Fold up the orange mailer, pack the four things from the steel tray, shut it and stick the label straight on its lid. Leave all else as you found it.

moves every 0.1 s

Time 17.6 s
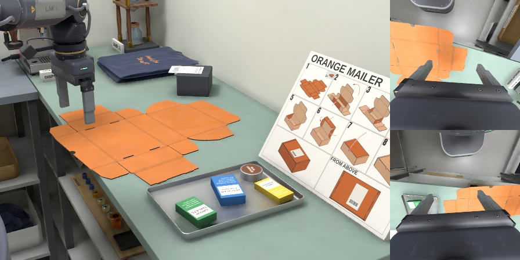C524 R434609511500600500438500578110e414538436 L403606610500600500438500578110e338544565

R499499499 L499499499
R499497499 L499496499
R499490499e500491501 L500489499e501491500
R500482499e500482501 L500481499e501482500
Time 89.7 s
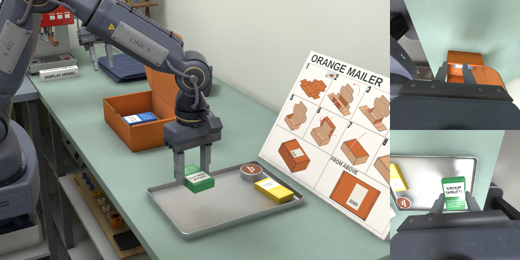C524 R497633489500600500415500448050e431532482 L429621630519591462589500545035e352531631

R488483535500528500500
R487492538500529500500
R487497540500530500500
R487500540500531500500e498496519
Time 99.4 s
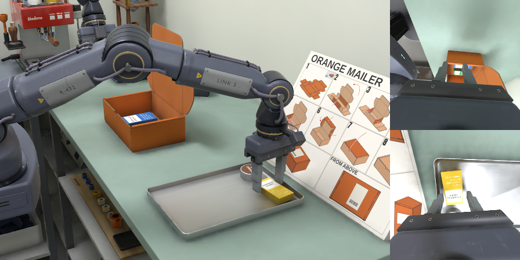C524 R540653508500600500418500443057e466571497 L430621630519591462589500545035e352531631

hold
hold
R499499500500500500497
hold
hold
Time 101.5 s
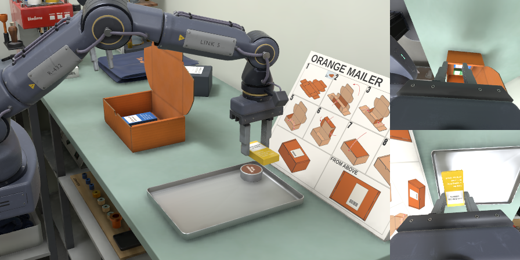C524 R530631512501600500411500454044e457554497 L429621630519591462589500545035e352531631

R453489519500527500500
R452496520500529500500
R451499520500530501500
R452499519501529501500
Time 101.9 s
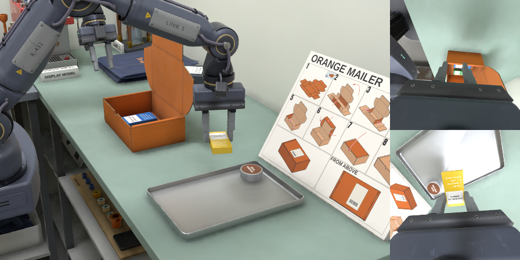C524 R510629521501600500400501495044e443539498 L429621631519591462589500545035e352531631

R452499520500529501500
R452499523500529500500
R455500529500529500500
R459500534500529501500
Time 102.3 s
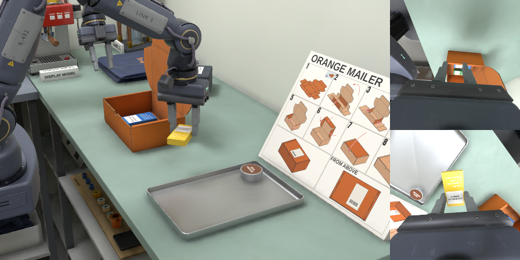C524 R490629532501600500407501537044e431530500 L429621630519591462589500545035e352531631

R465500539500530501500
R471501542500530500500
R477501546500529500500e492499531
R481501548500529500500e493502535
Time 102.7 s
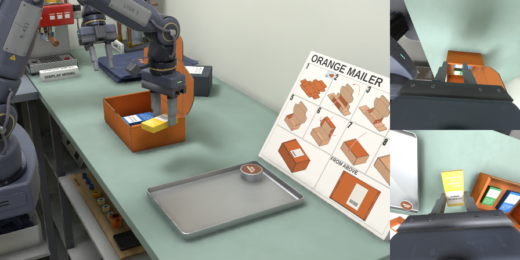C524 R479629551500600499431501573044e426528509 L429621631519591462589500546035e352531631

R482501550501528500500e493504536
R482501550501524500500
R481500554500515500500
R480501559
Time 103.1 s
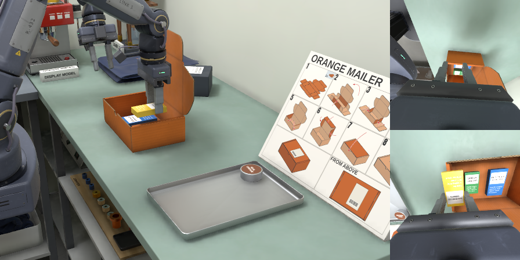C524 R471630574500600499455501589044e423530525 L429621631519591462589500545035e352531631

R479502561
R479502561
R479501560
R480501556
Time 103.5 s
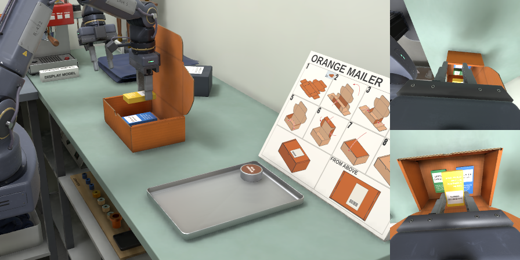C524 R462631600500600499455501589044e420538541 L429621631519591462589500546035e352531631

R487501534
hold
hold
hold
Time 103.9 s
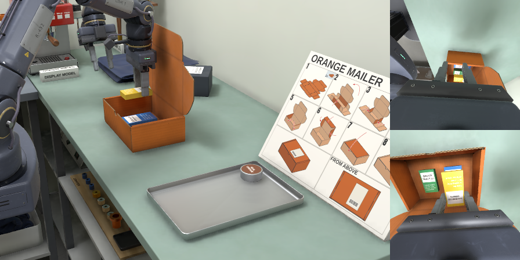C524 R460631606500600499455501589044e419541547 L429621631519591462589500545035e352531631

R500499499501500500500
hold
R500508499
R500523499
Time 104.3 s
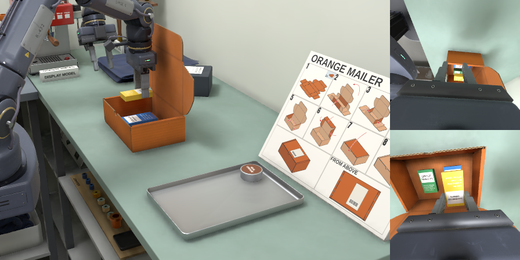C524 R460634606500600500455500589044e420541547 L429621631519591462589500546035e352531631

R500531499
R500529499
R500524499
R500519499
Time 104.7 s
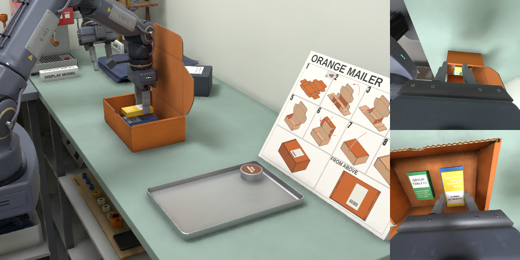C524 R460646606500600500455500589044e422546551 L429621631519591462589500546035e352531631

R500513499500500500514
hold
R499500499
hold
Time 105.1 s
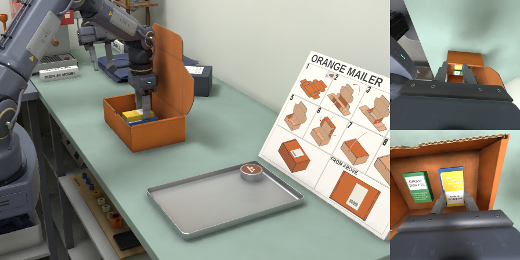C524 R460649606500600500455500589052e423548552 L429621631519591462589500545035e352531631

hold
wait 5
R500500497
hold
hold
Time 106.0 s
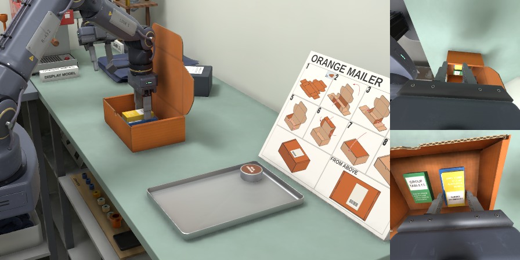C524 R460649606500600500455500589058e423547552 L429621631519591462589500545035e352531631

R500499499
hold
R500498499
R500489499
R499479499
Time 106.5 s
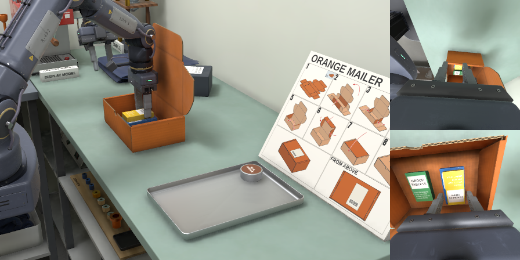C524 R460646606500600500455500589058e422547551 L429621631519591462589500545035e352531631

R499473499
R500473496
R504468482
R508465465
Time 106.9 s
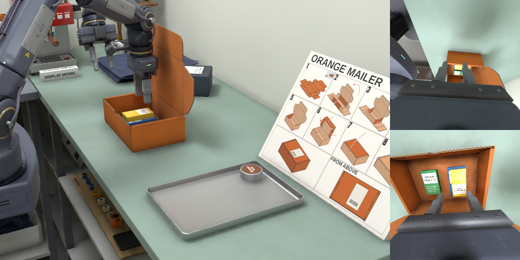C524 R461633601500600500455500589058e421541546 L429621631519591462589500545035e352531631

R513475451
R518490444500499500508e503482466
R521499440e505486467
R520500440
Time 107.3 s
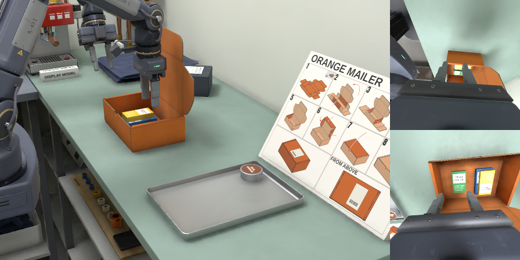C524 R469629577500600500454500589058e421532530 L429621631519591462589500545035e352531631

R520499440
R520499441
R520500440
R521500441
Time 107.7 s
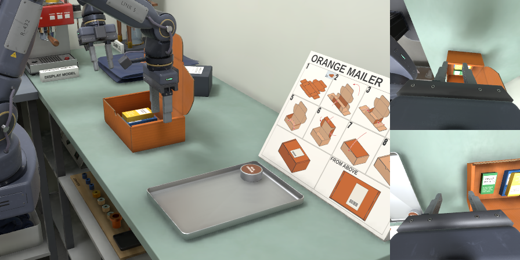C524 R478629552500600500454500589066e424528515 L429621631519591462589500545035e352531631

R525499444
R532499446
R542499456
R550500468
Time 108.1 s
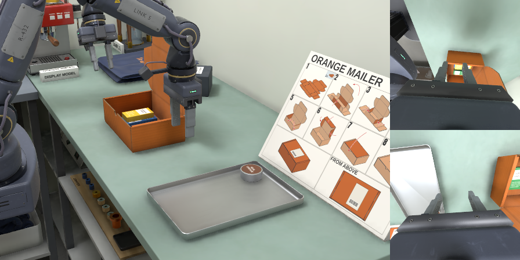C524 R494629532500600500454500589066e430530506 L429621630519591462589500546035e352531631

R556500479
R560500486
R561499490
R558502491
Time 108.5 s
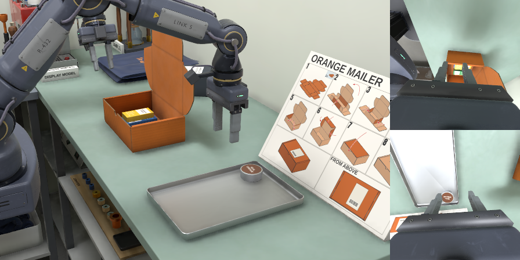C524 R520629526500600500454500589066e446542509 L429621631519591462589500546035e352531631

R549517493
R536530495
R519523498
R506509499
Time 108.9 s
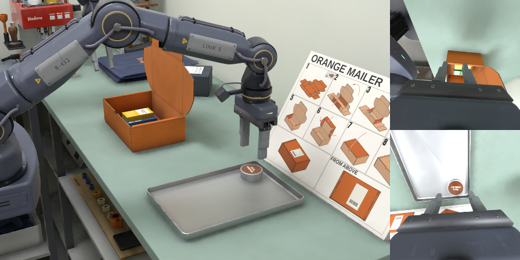C524 R533638524499600500454500589066e458558511 L430621630519591462589500546035e352531631

hold
hold
hold
hold
R499498501
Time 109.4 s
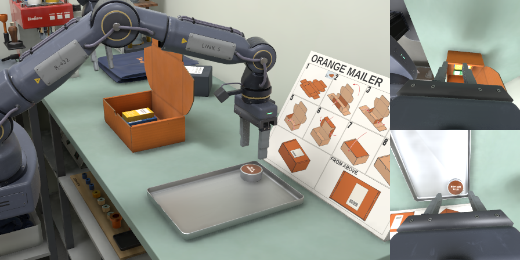C524 R533638524500600500454500589066e458558511 L429621630519591462589500545035e352531631

hold
hold
hold
R499516499
R498531499
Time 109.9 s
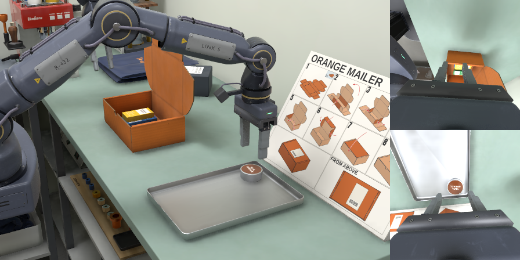C524 R533640524500600500454500589066e459558511 L429621631519591462589500545035e352531631

R498531499
R499522499
R499518500
R499515500
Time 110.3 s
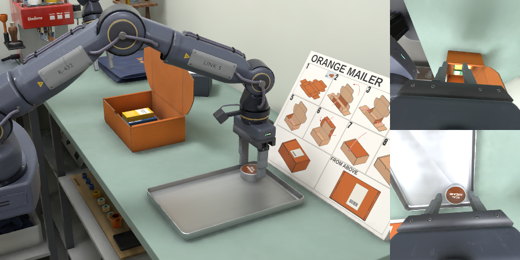C524 R533652524500600500454500589066e461563512 L429621630519591462589500545035e352531631

R499509500
hold
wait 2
R499499499500500500497
hold
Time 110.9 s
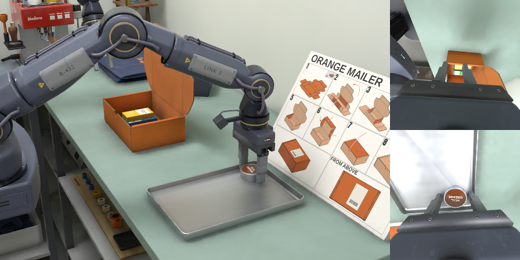C524 R533654524500600500454500589066e462564512 L429621631519591462589500545035e352531631

hold
R500499500500500500497
hold
R499499500501500500497
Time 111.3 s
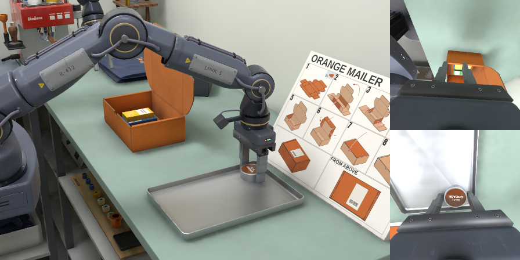C524 R533654524500600500454500589061e462564512 L429621631519591462589500545035e352531631

Re500501503
R499499499500500500497
hold
R499499499500500500497
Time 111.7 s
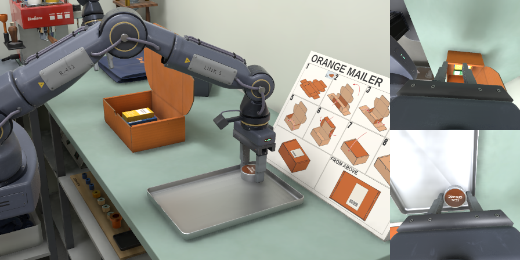C524 R533654524500600500454500589055e462564513 L429621631519591462589500545035e352531631

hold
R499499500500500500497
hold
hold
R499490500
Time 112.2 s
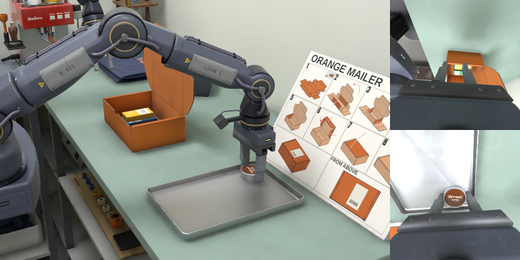C524 R533654524500600500454500589053e462564513 L429621631519591462589500545035e352531631

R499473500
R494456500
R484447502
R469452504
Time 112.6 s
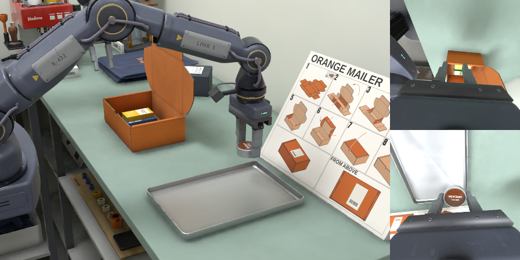C524 R528635525500600500454500589054e456555512 L429621630519591462589500545035e352531631

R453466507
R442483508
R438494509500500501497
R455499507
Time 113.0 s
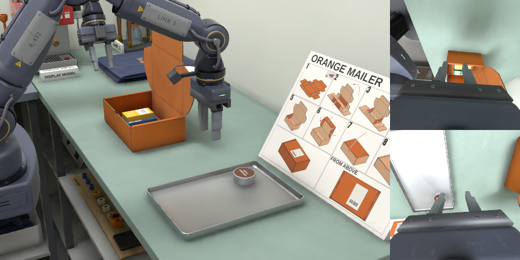C524 R504629528500600500454500589050e439536508 L429621631519591462589500545035e352531631

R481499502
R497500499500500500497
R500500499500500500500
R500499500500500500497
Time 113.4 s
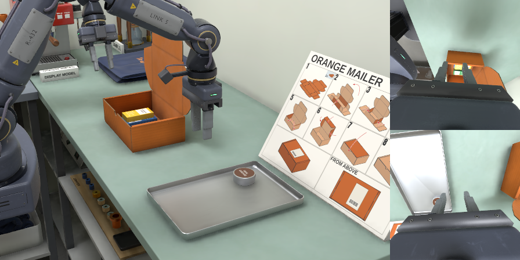C524 R503629528500600500454500589041e436534507 L430621631519591462589500545035e352531631

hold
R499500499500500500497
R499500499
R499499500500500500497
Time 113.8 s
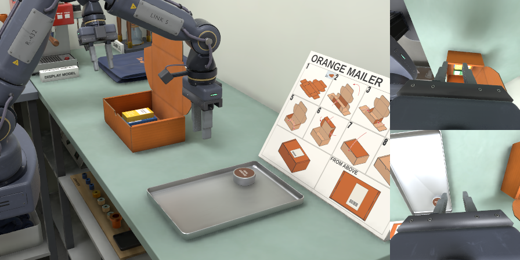C524 R503629528500600500454500589035e436534507 L429621631519591462589500545035e352531631

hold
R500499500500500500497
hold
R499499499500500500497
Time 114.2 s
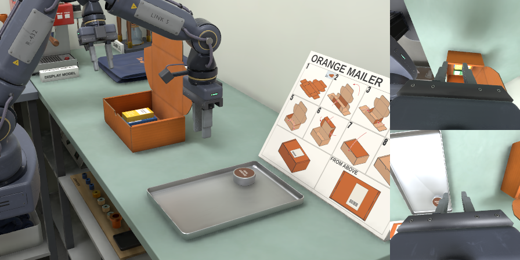C524 R503629529500600500454500589029e436534508 L429621631519591462589500545035e352531631

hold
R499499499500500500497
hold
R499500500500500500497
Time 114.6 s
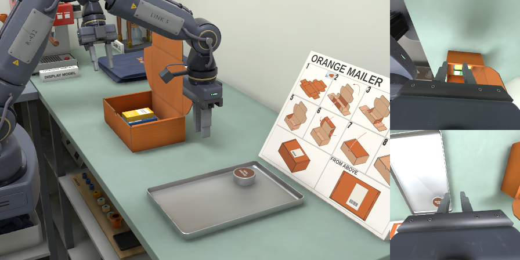C524 R503629528500600500454500589023e436534507 L429621631519591462589500545035e352531631

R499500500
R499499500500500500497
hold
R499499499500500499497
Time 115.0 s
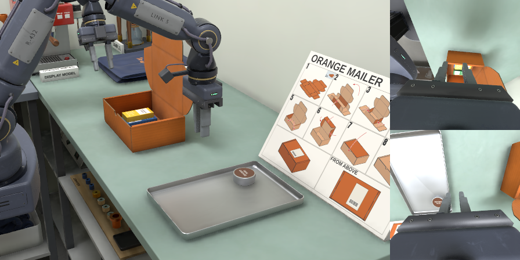C524 R503629529500600500454500589017e436534508 L429621631519591462589500545035e352531631

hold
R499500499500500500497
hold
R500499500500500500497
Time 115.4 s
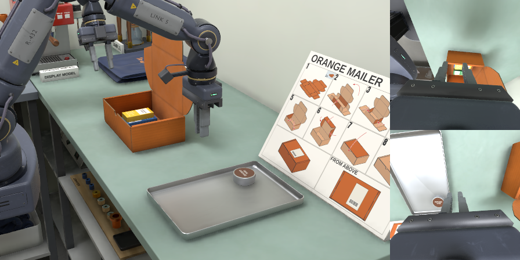C524 R503629528500600500454500589011e436534507 L429621631519591462589500545035e352531631

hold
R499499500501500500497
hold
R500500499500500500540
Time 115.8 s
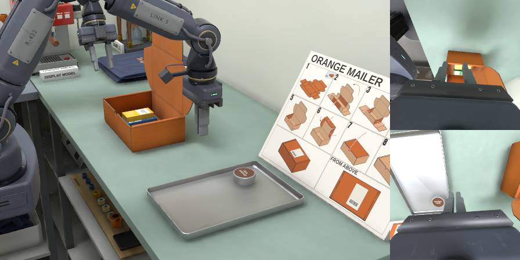C524 R503629529500600501454500589006e436534507 L429621631519591462589500545035e352531631

R511501495500500500540
R525502490500500500540
R533504487500500500540
R534504487500500500540
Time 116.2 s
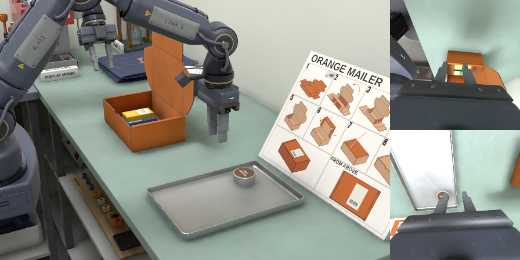C524 R514630525500600500454500589043e442539508 L430621631519591462589500546035e352531631

R535504488500500500533
R534506488
R526515490
R516525494
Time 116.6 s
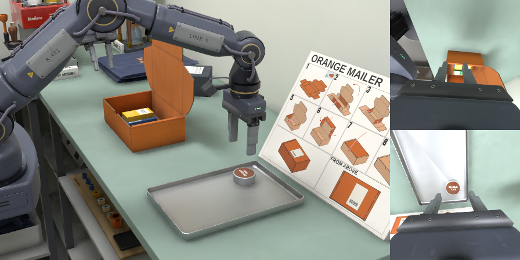C524 R527635520499600500454500589068e453549509 L430621630519591462589500546035e352531631

R508520497
hold
R499499500
hold
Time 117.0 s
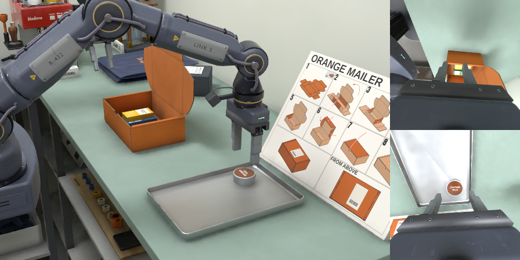C524 R528639520500600500454500589068e455553509 L429621630519591462589500545035e352531631

R499500500
R499511499
R499525499500500499500
R499528500
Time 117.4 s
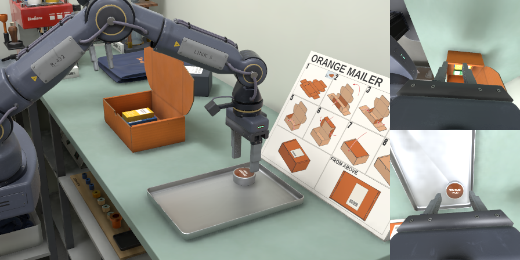C524 R528646520500600500454500589068e457554509 L429621630519591462589500545035e352531631

R499522500500500500495
R499517499
R499515499
R499510500
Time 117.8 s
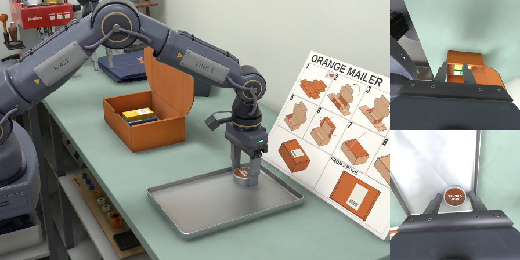C524 R528654520500600500454500589063e459558510 L429621630519591462589500545035e352531631

hold
R499499500500500500495
hold
R499499500
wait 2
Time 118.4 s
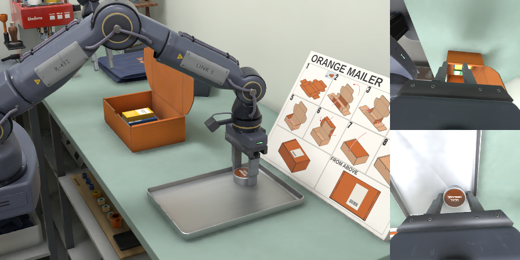C524 R528654520500600500454500589058e459558510 L429621630519591462589500545035e352531631

R499499499500500499495
hold
R499499500500500500495
hold
